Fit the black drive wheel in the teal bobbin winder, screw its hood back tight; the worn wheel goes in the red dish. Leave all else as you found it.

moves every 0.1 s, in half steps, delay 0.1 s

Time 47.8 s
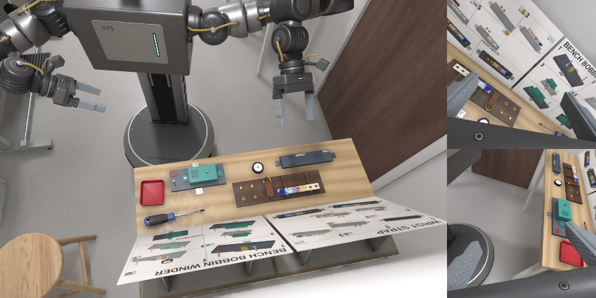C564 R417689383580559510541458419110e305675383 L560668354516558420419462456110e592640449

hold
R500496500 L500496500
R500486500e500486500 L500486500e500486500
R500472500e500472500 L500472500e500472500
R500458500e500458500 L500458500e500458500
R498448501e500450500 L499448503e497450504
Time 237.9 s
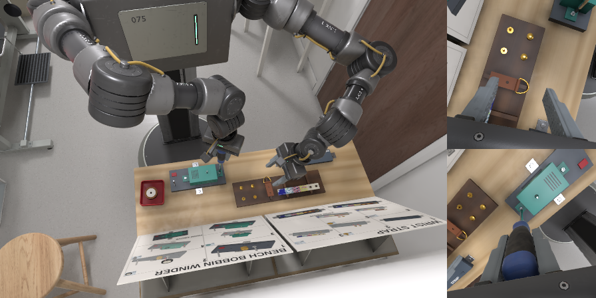C564 R510710347500600500401500513029e461607331 L554730339459591488474500596060e615654397

R497500499500374500500e500498500
R497500499500374500500
R498498501500374500500e498506496
R497498499500374500500
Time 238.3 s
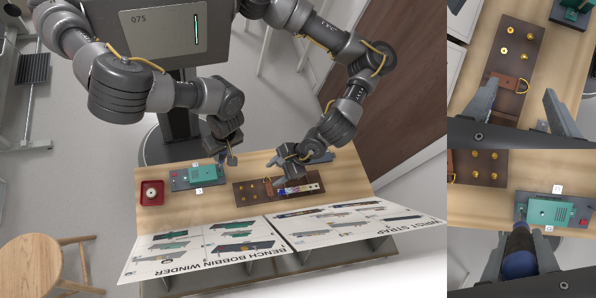C564 R510710347500600500425500434029e461606331 L554730339459591489474500596060e615654397

R500498500500372500500e496506495
R499500498500374500500
R500500500502372499500e498506496
R499498498500374500500e499500498
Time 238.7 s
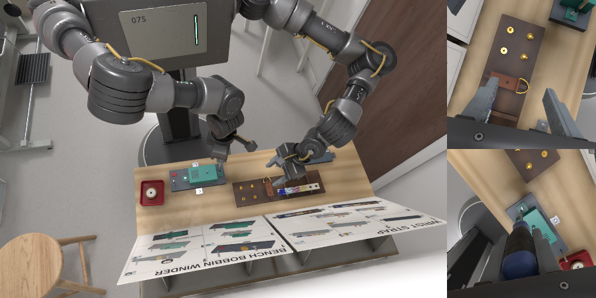C564 R510710347500600500500500400029e461606331 L554730339460591488474500596060e615654397

R500498500500372500500e498506496
R499500498500372500500
R501500497500372500500e500500500
R502500499500376500500e499502498
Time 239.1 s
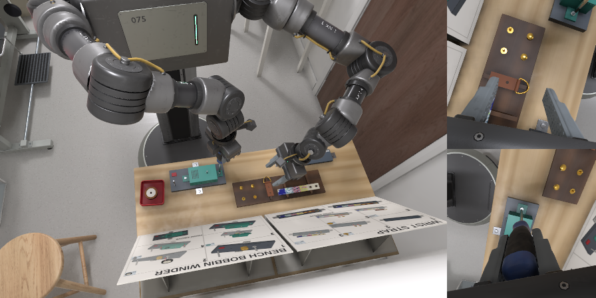C564 R510710346500600500576500435029e461605331 L554730339459591489474500596060e615654397

R501500502500392500500e497508495
R500500500500414500500
R499508498500450500500
R500516500500484500500
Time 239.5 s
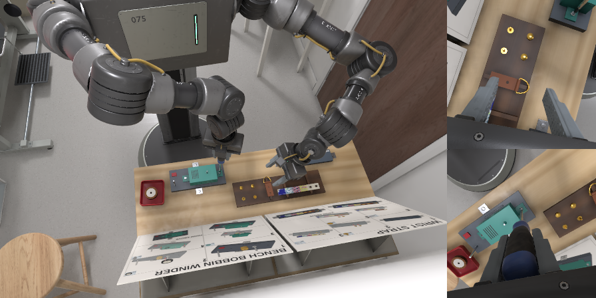C564 R510710346500600500599500489029e461606331 L554730339460591489474500596060e615654397

R501514502500524500500
R498506501500558500500
R498504501502592499500
R498504501502614499500
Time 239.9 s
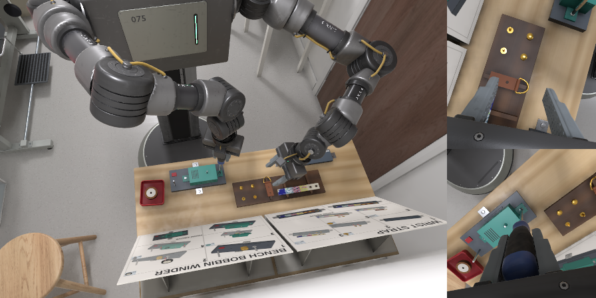C564 R510711347500600499591500459029e460609330 L554730339460591488474501596060e615654397

R498504501502628499500
R498504501502628499500
R499504503502630499500
R499504503500628500500e497524493
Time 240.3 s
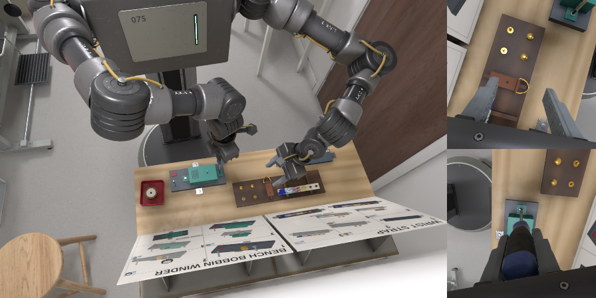C564 R510711347500600500530500404029e459616327 L554730339460591488474500596060e615654397

R501504502502630499500
R501504502502630499500
R501504502502630499500e498514496
R501504502502628499500e499506498
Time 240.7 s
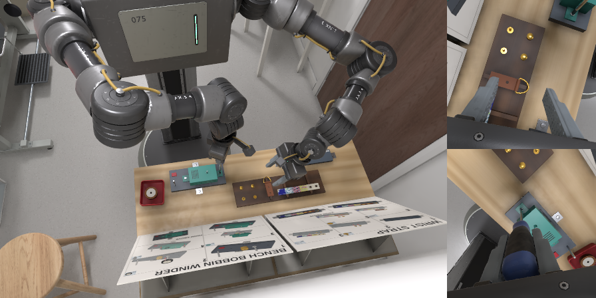C564 R510711347500600500447500415029e458620326 L554730339460591488474501596060e615654397

R501504502502630499500e501494502
R501504502500630500500
R501504502500628500500e500500500
R500504500500628500500e499504498
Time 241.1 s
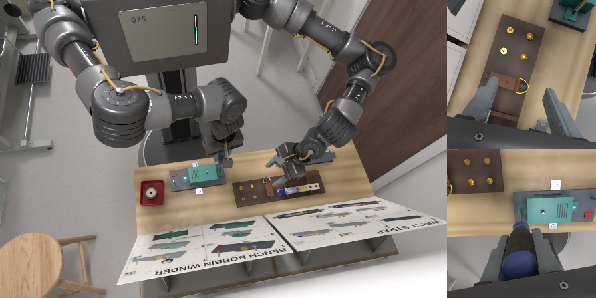C564 R510711347500600499401500485029e458619326 L554730339460591488474501596060e615654397

R500504500502628499500e500498500
R500504500502630499500e500502500
R500504500500630500500e500502500
R500504500500630500500e499508498
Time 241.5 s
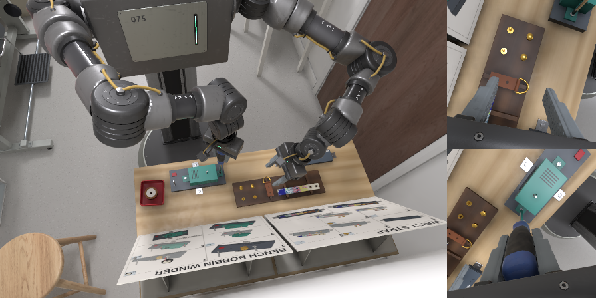C564 R510711347500600500424500565029e458619326 L554730339460591489474500596060e615654397

R500504500500630500500e499506498
R500504500502628499500e500500500
R500504500502610499500
R500504500500588500500
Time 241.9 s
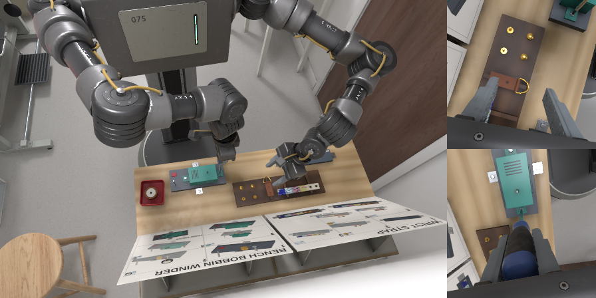C564 R511711347500600500495500600029e458619326 L554730339460591488474501596060e615654397

R500504500500552500500
hold
R498504501502506499500
hold
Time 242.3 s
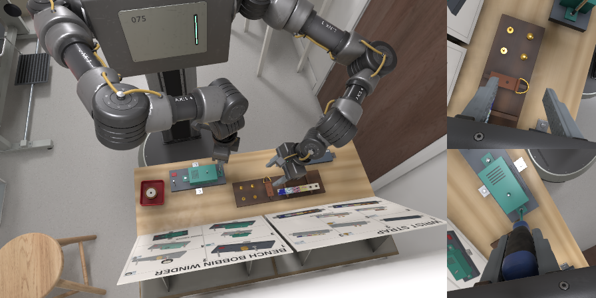C564 R511711347500600500518500598029e458621326 L554730339460591488474501596060e615654397

hold
R500496500e502484504
R501488502500496500500e503476505
R499486503500472500500e503472507
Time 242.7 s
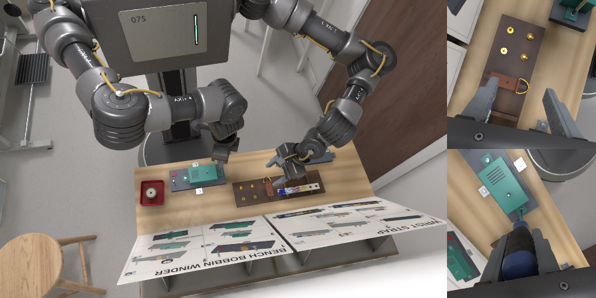C564 R511711347500600500517500599029e458619326 L554730339460591489474500596060e615654397

R499492503500442500500e503480505
R498498501500410500500e503476507
R498500501500388500500
R500498500500376500500
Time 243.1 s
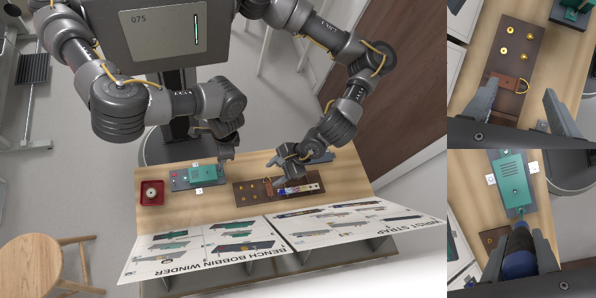C564 R510710347500600500464500593029e459614327 L554730339460591489474500596060e615654397

R500498500500374500500e507466514
R498498501500372500500
R498500501500372500500
R498500501500374500500
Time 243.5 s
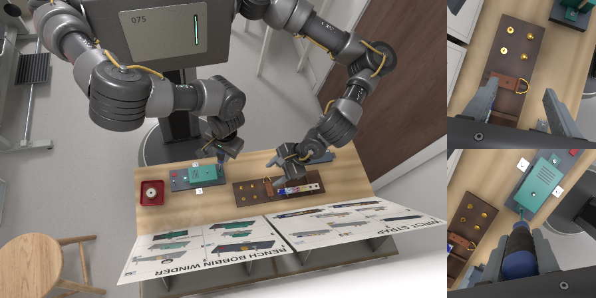C564 R510710347500600500406500534029e460608330 L554730339460591488474500596060e615654397

R498500501500374500500e503488505
R498498501500372500500e501496502
R498498501500372500500e496502495
R499500498500372500500
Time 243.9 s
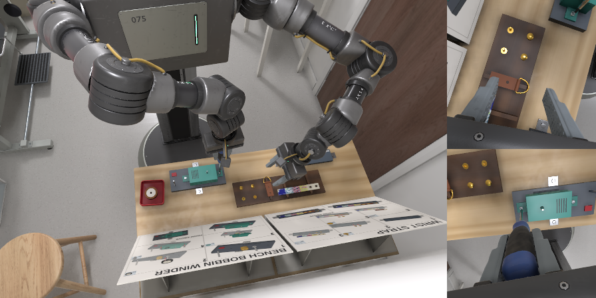C564 R510710347500600500412500452029e461606331 L554730339460591488474500596060e615654397

R499500498500372500500e496502495
R499500498500374500500
R500498500502372499500e496504495
R499500498500372500500
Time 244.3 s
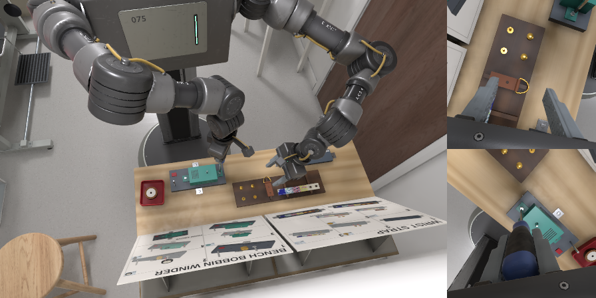C564 R510710347500600500480500402029e461606331 L554730339459591489474500596060e615654397

R500498500502374499500e499504498
R499498498500372500500e500498500
R500498500500372500500e497508495
R499500498500372500500
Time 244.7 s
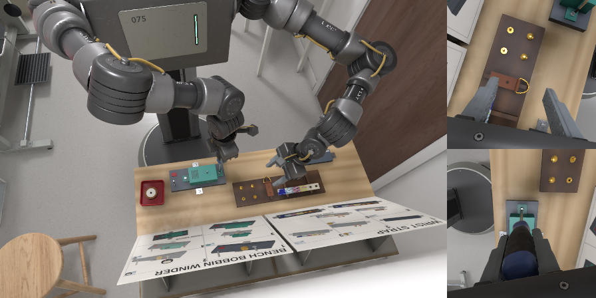C564 R510710347500600500561500420029e461606331 L554730339459591488474501596060e615654397

R500500500500376500500e499504498
R500500500500392500500
R501500502500416500500
R499508498500450500500
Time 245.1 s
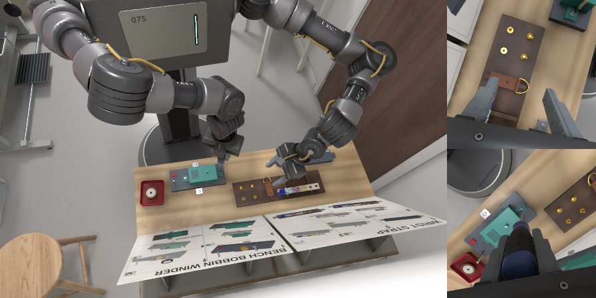C564 R510710347500600500598500481029e461606332 L554730339460591489474500596060e615654397

R500514500500482500500e501524493
R500514500500524500500e494538483
R498506501500558500500
R498504501502592499500
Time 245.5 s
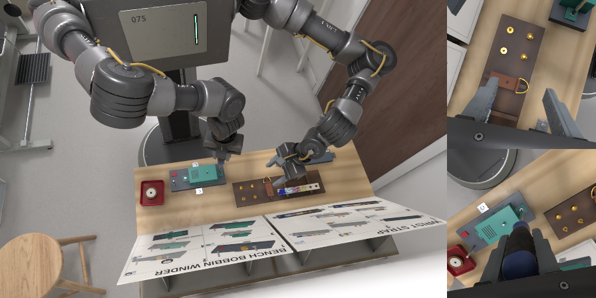C564 R510711347500600500596500474029e461610330 L554730339460591488474501596060e615654397

R498504501502614499500
R498504501502626499500
R498504501500630500500
R498504501500630500500e497524493
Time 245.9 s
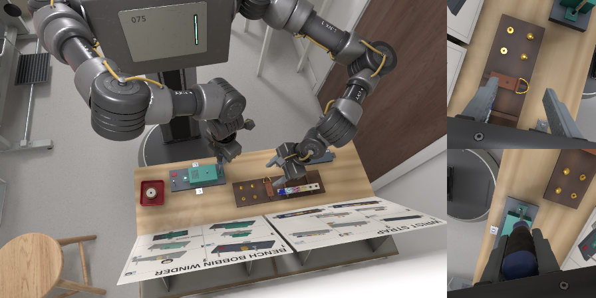C564 R510711347500600500549500413029e459616327 L554730339460591488474501596060e615654397

R498504501502630499500
R498504501502630499500
R501504502500630500500e498510496
R501504502500630500500e503504501
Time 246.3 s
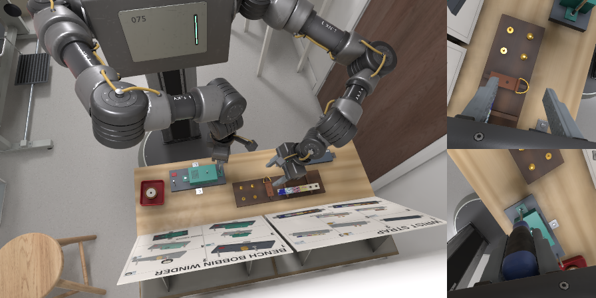C564 R510711347500600500466500406029e458620326 L554730339460591488474500596060e615654397

R501504502500630500500e504492505
R501504502500628500500
R500504500502628499500e500500500
R500504500502630499500
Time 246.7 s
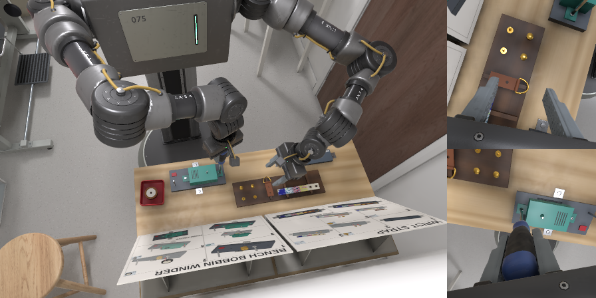C564 R510711347500600499407500464029e458619326 L554730339460591488474501596060e615654397

R500504500502630499500e501494502
R501504502500630500500
R501504502500628500500e504500503
R501504502500630500500e499504498
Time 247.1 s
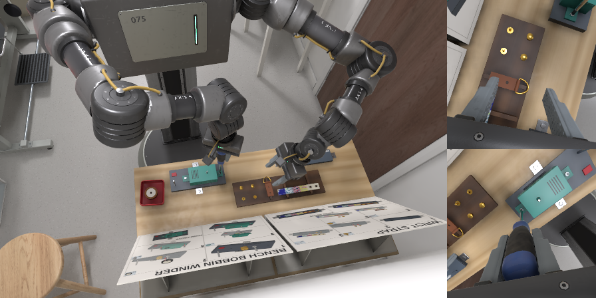C564 R510712347500600499412500547029e459620326 L554730339460591488474501596060e615654397

R500504500502630499500e500498500
R500504500502630499500e500502500
R500504500502626499500
R500504500502610499500e500502500
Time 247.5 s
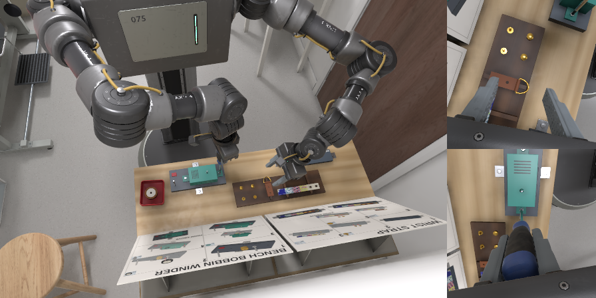C564 R511712347500600499477501597029e459620326 L554730339460591489474500596060e615654397

R500504500502588499500
R500504500502552499500
hold
hold
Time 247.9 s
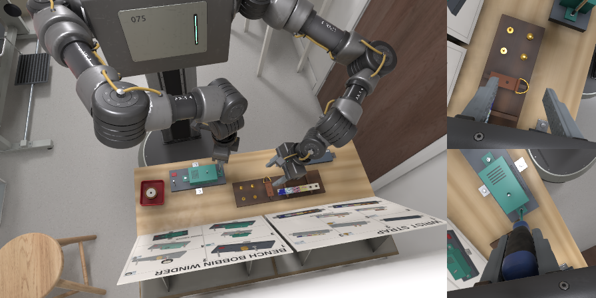C564 R511712347500600500518500598029e458620326 L554730339460591488474501596060e615654397

hold
R501496502
R501488502500496500500
R501486502500472500500e499480503
R498492501500442500500e500474504
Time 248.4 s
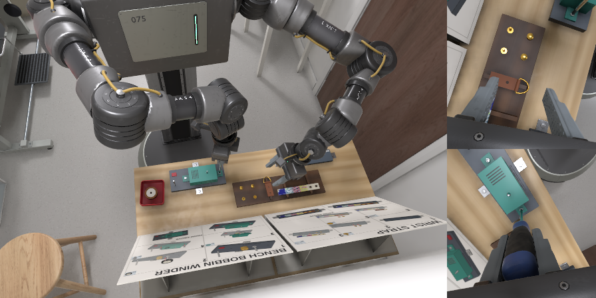C564 R511710347500600500516500599029e458618326 L554730339459591489474500596060e615654397

R498498501500410500500e504472509
R498498501500388500500
R500500500500376500500
R498500501500372500500e506466513
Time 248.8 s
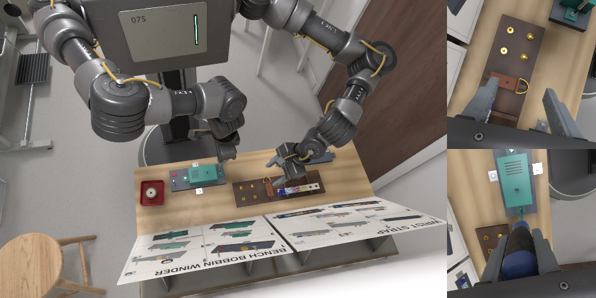C564 R511710347500600500455500589029e459613328 L554730339460591489474500596060e615654397

R498500501500372500500
R499498503500374500500
R498498501500374500500
R500498500500372500500e503486507
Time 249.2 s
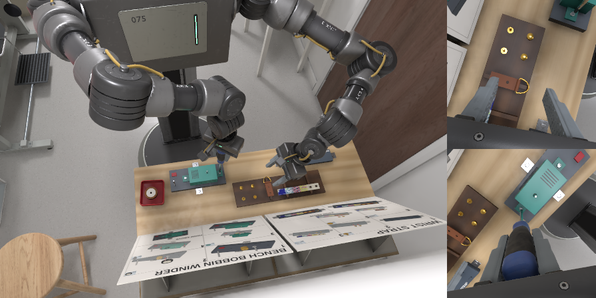C564 R510710347500600500403500525029e461607331 L554730339460591488474500596060e615654397

R499498498500372500500e496500497
R498500501500372500500
R497500499500372500500e496500497
R497500499500372500500
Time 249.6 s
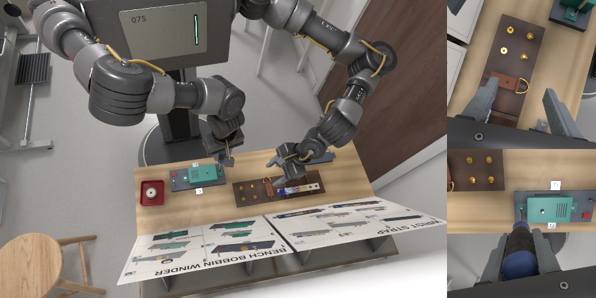C564 R510710347500600500418500442029e461606331 L554730339460591489474500596060e615654397

R500500500502374499500e496504495
R499500498500372500500e497496499
R500498500500374500500e498506496
R499498498500374500500
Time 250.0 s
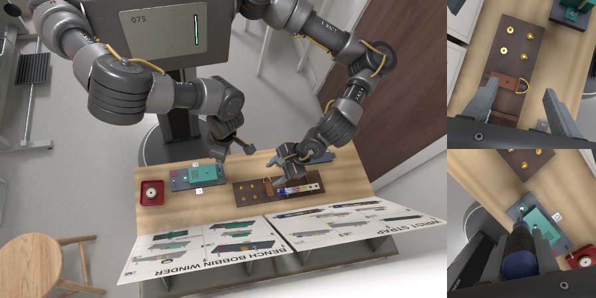C564 R510710347500600500490500401029e461606331 L554730339460591489474500596060e615654397

R500500500500372500500e498506496
R499500498500372500500
R500500500502372499500e498506496
R501498497500376500500
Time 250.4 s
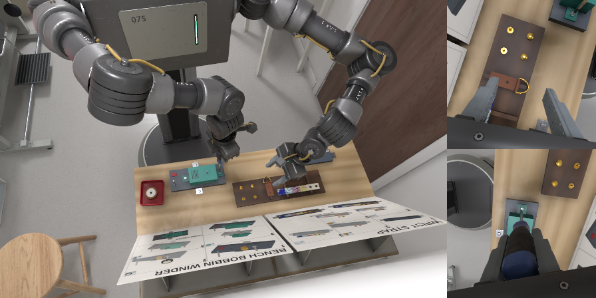C564 R510710347500600500568500427029e461606331 L554730339460591489474500596060e615654397

R503498501500390500500e498508496
R500500500500414500500
R498510501500450500500
R499516498500484500500
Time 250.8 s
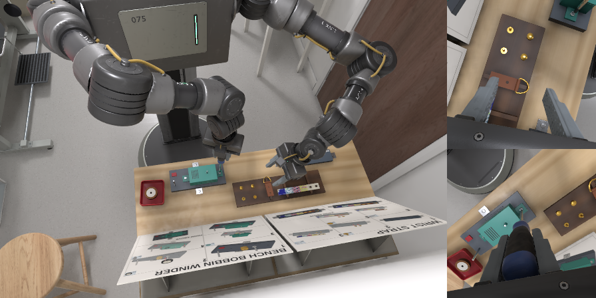C564 R510710347500600500599500486029e461607331 L554730339460591488474500596060e615654397

R501514502500524500500
R500506500500556500500
R498506501500588500500
R498506501502608499500
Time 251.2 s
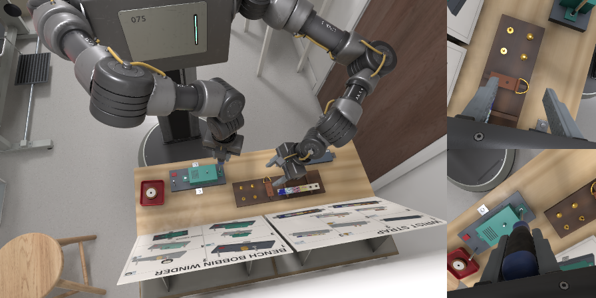C564 R510712347500600499595500468029e460610330 L554730339460591488474501596060e615654397

R498506501502620499500
R498506501502622499500
R498506501500622500500
R499506503500624500500e497522493
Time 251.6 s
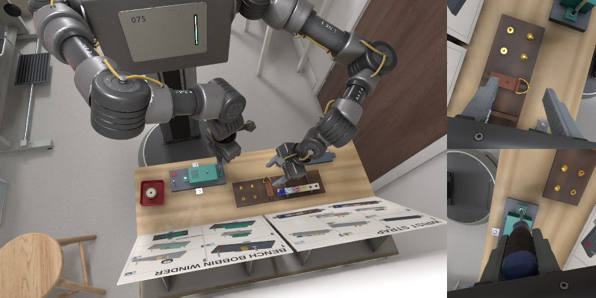C564 R510712347500600500544500410029e459616327 L554730339460591488474501596060e615654397

R499506503502624499500
R498506501502622499500
R500506500502622499500e498514496
R500506500502622499500
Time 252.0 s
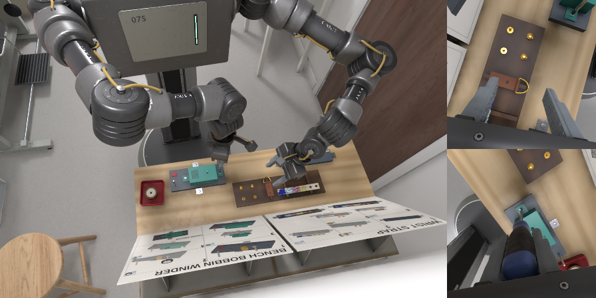C564 R510712347500600499466499406029e458619326 L554730339460591488474501596060e615654397

R501506502500610500500e503510501
R501506502500594500500e504500503
R501506502502576499500
R500506500502564499500
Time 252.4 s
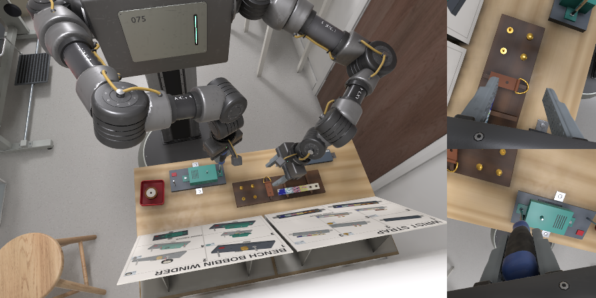C564 R510712347500600500414500449029e458619326 L554730339460591488474501596060e615654397

R500506500502552499500
R500506500502542499500
R501506502502532499500
R501506502500524500500
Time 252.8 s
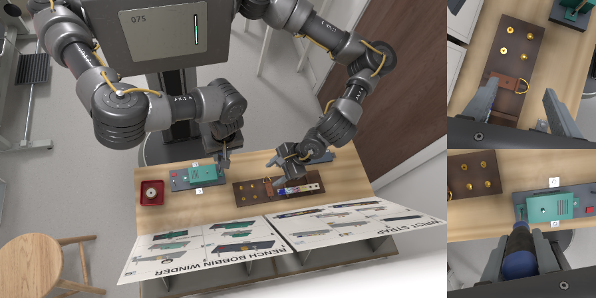C564 R510712347500600500403500477029e458621326 L554730339460591488474501596060e615654397

R501506502500520500500e500496500
R500506500502516499500
hold
hold
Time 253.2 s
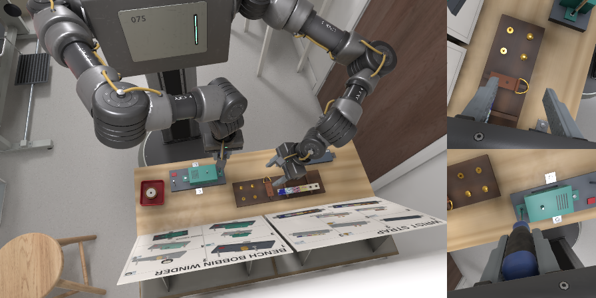C564 R510712347500600499401500486029e458620326 L554730339460591488474501596060e615654397

hold
R501504502500494500500
R501500502500484500500
R498482501502482499500e500476504
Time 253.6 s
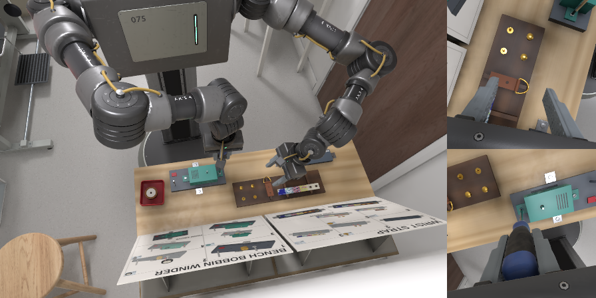C564 R510712347500600499401500484029e459619326 L554730339460591488474501596060e615654397

R498460501502486499500e492462502
R496434500502480499500
R487426500500466500500
R458442491500446500500
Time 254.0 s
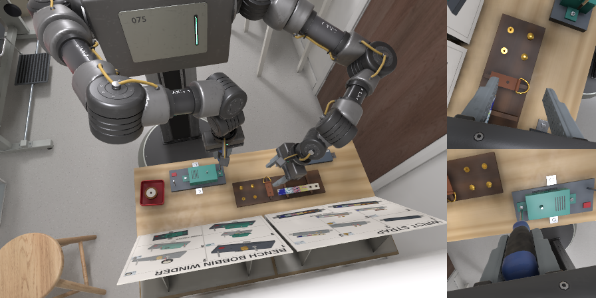C564 R510703347500600500404500470029e456610326 L554730339459591489474500596060e615654397

R429470485500432500500
R405490481500422500500
R399496479500420500500
R400500481501420502500
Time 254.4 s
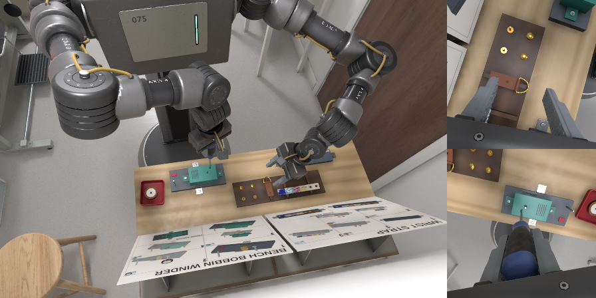C564 R496697344501600500428500431029e442604321 L554730339459591489474500596060e615654397

R410504483501424502500
R435524489501438502500e450504479
R463540491500454500500e478520486
R486546498500470500500e504528494
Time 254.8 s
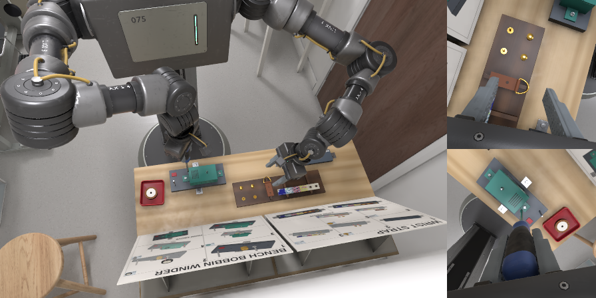C564 R481700342500600500467500406029e432604316 L554730339460591488474501596060e615654397

R497538499500480500500
R500522500
hold
hold
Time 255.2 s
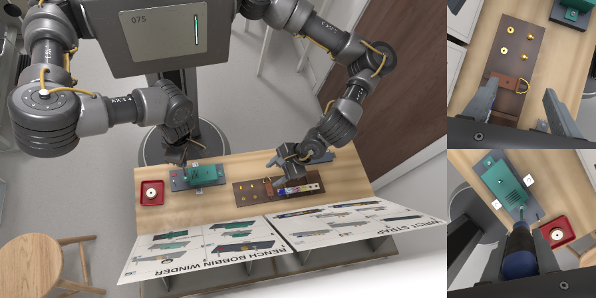C564 R480707341500600500478500402029e432608315 L554730339459591489474500596060e615654397

R500500500
hold
R500508500
R500520500
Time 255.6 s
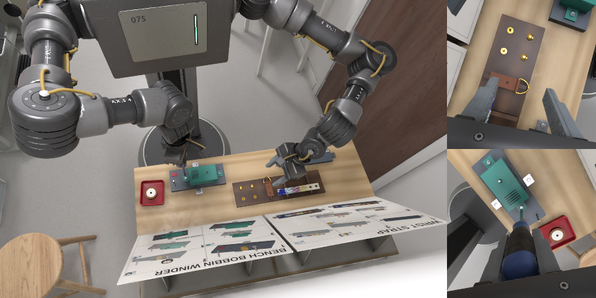C564 R480707341500600500478500402029e432609315 L554730339460591489474500596060e615654397

R500528500
R500528500500498500500
R500520500498514501500
R500510500498540501500
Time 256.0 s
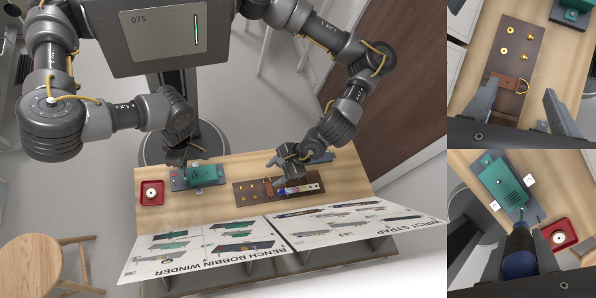C564 R480712341500600500479500402029e434612315 L554730339460591489474500596060e615654397

R498506501500572500500
R498506501499598498500
R498506501500606500500
R500506500500600500500e498512496
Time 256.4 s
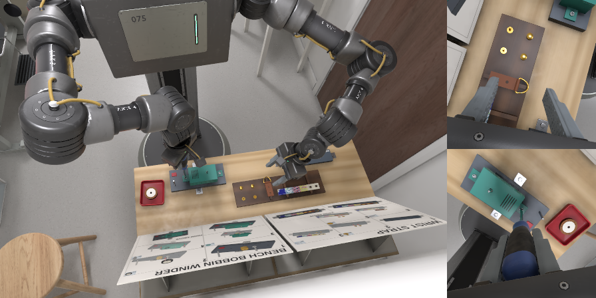C564 R480712342500600499435500424029e433615314 L554730339460591488474501596060e615654397

R500506500502586499500
R500506500500572500500
R500506500500558500500
R500506500500546500500
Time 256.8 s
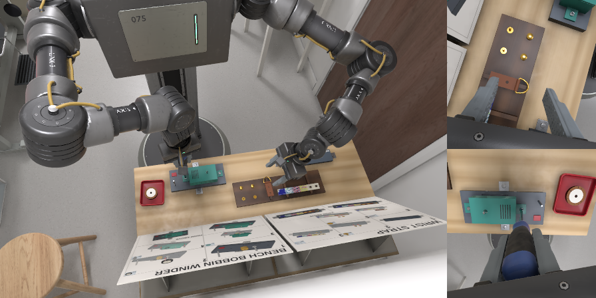C564 R480712342500600499406500467029e433616314 L554730339460591488474501596060e615654397

R500506500502536499500
R500506500502528499500
R500506500502522499500
R500506500500518500500
